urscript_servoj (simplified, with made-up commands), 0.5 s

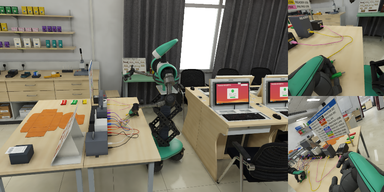R joints -12 45 25 107 113 -70 8, 399 -290 217, -13 90 -41, 99 14 0, 15, tips 17 26 106, 17 68 108, 6 43 74, -10 40 66, -22 39 60. L joints 1 48 -8 91 95 -77 -43, 348 272 -3, -41 -33 -85, -63 78 0, 3, tips 18 -34 106, 18 -61 108, 6 -43 74, -10 -40 66, -21 -39 60. Torso joints 299. Base. Camera 575 2200 934, -14 -93 -35, -99 14 3
right: servoj([-0.2122, 0.7911, 0.4442, 1.8690, 1.9712, -1.2305, 0.1373])
right: rq_move(216)
right: set_thumb([0.017, 0.026, 0.106])
right: set_index([0.017, 0.068, 0.108])
right: set_middle([0.006, 0.043, 0.074])
right: set_ring([-0.010, 0.040, 0.066])
right: set_little([-0.022, 0.039, 0.060])
left: servoj([0.0183, 0.8443, -0.1350, 1.5883, 1.6630, -1.3469, -0.7568])
left: rq_move(246)
left: set_thumb([0.018, -0.034, 0.106])
left: set_index([0.018, -0.061, 0.108])
left: set_middle([0.006, -0.043, 0.074])
left: set_ring([-0.010, -0.040, 0.066])
left: set_little([-0.021, -0.039, 0.060])
set_torso([0.299])
set_base([0.000, 0.000, 0.0000])

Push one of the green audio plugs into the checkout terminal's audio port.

right: set_index([0.016, 0.068, 0.109])
right: set_little([-0.021, 0.039, 0.059])
left: servoj([0.0189, 0.8438, -0.1357, 1.5868, 1.6627, -1.3472, -0.7572])
left: rq_move(255)
left: set_thumb([0.019, -0.045, 0.100])
left: set_index([0.021, -0.046, 0.101])
left: set_middle([0.006, -0.043, 0.071])
left: set_ring([-0.010, -0.040, 0.063])
left: set_little([-0.021, -0.039, 0.058])
set_base([0.000, 0.000, 0.0001])
